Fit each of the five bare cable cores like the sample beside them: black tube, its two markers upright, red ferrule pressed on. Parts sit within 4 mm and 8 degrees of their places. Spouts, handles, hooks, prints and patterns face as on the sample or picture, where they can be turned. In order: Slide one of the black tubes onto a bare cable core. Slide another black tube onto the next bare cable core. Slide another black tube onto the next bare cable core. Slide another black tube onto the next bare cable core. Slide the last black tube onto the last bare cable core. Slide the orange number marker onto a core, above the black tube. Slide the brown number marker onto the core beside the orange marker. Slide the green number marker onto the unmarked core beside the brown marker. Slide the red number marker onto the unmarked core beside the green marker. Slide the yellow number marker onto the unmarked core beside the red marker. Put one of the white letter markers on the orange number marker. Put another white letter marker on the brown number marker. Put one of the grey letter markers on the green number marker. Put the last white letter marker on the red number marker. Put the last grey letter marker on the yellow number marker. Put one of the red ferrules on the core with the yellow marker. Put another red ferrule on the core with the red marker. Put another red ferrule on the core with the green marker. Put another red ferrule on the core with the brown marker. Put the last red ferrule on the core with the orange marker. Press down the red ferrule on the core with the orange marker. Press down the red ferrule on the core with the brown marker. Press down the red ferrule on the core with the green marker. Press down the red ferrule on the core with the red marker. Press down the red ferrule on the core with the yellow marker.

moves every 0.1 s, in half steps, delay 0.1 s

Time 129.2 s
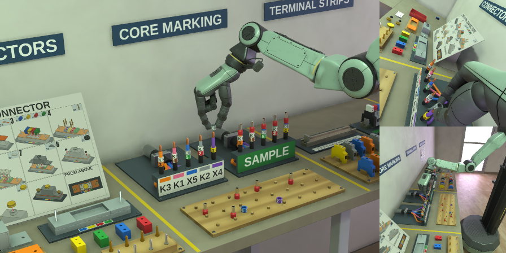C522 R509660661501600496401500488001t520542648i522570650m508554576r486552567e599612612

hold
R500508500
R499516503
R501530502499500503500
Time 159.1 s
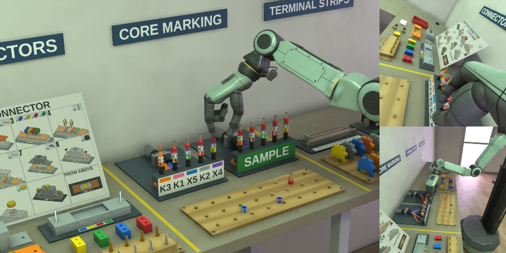C522 R518661646497600493400496491008t519536649i521576650m508552588r486548580e610624600

R602536504500500496500
R600540505
R598544505
R594552502500498496500
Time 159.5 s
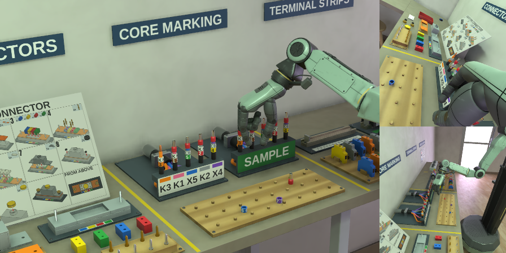C522 R541668647498600493400498492008t519536649i521576650m508552590r486548580e624630593

R585562503
R572570502
R546574502
R522570501501500497500
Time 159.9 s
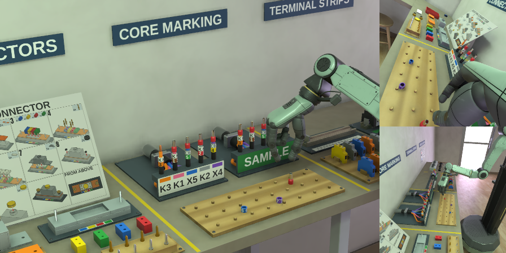C522 R559681648499600493400499491008t519536649i521576650m508552590r486548580e633633586

R506550501
R500530500
R500514500
hold
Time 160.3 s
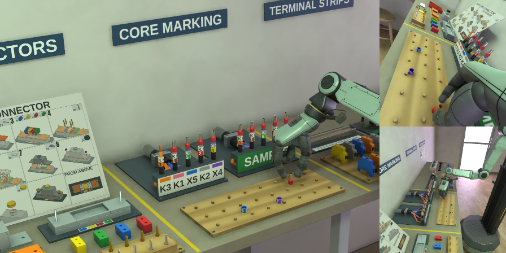C522 R562693648501600493400500491008t519536649i521576650m508552590r486548580e634634585

hold
hold
Rt500503500i500496500
R500502500t500504500i500494500
Rt500504500
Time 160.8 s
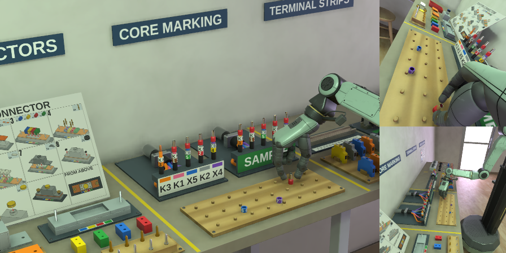C522 R562693648501600493400500491008t519537649i521575650m508552590r486548580e635634585

Rt500504500i501494500
Rt500504500i501494500
R500498500t500504500i501494500
R500490500t500502500i500495500
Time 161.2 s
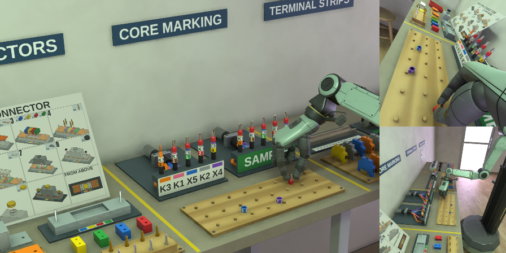C522 R562693648501600493400500491000t519542649i522568651m508552590r486548580e635634585

R502480499t501503499i501495498m500500499r500500499
R500460500t501507498i501492497m500500497r500501497
R493440500t502511497i502490496m500499496r500500496
R477426498m500500496
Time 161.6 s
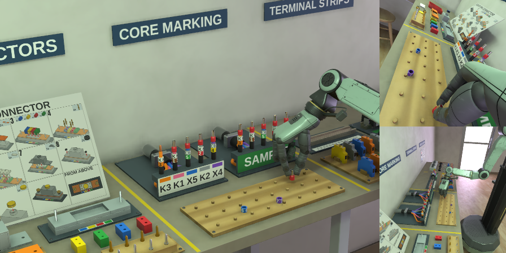C522 R562688648501600493400500491000t519542649i522565650m508552589r486548579e635634585

R460418497t501512497i502490497m500500496r500500497
R440420495m500500496r500500497
R427430494m500500496r500500497
R417442493t501510497i501488496m500500496r500501497
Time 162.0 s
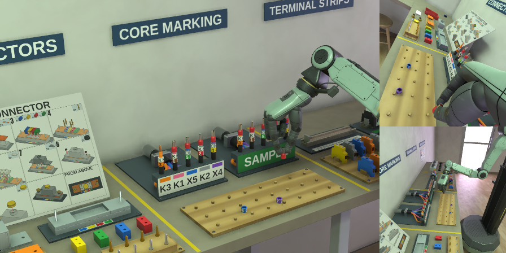C522 R554671647501600494400500491000t519544649i522566651m508552584r486548574e630632589

R410452493t502510497m500500496r500501497
R406462490
R404468490i502489496m500501497r500501497
R402472491
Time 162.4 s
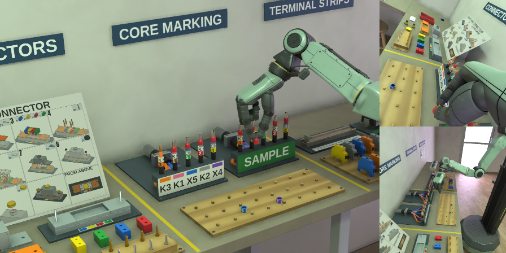C522 R535660645501600493400501491000t519543649i522566651m508552579r486549571e619628596

R400478492
R399484490m500501498r500502498
R399488490
R399494490
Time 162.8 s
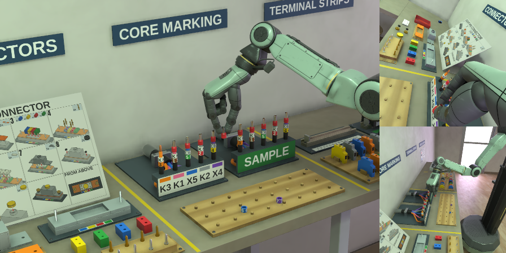C522 R513655643501600493400501491000t519543649i522565650m508553577r486551568e604620601

R399498490
R399502490
R403504493
R416508494
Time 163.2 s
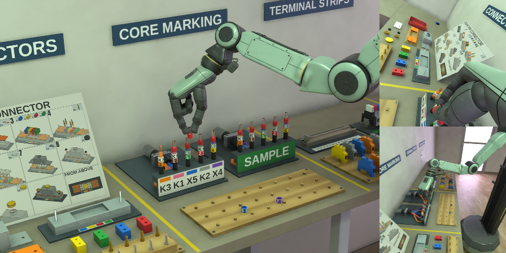C522 R490655641502600493400501491000t519543649i522565650m508554575r486552567e589609605

R433510495
R457510496
R476506499
R489504502
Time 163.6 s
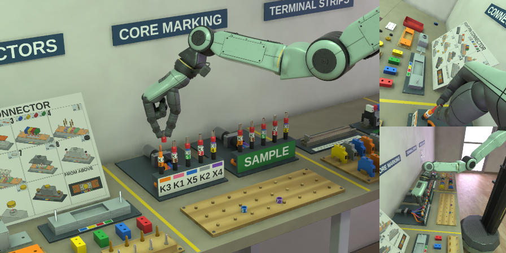C522 R475656639502600493400501491000t519543649i522565650m508554575r486552567e577598607

hold
hold
hold
hold
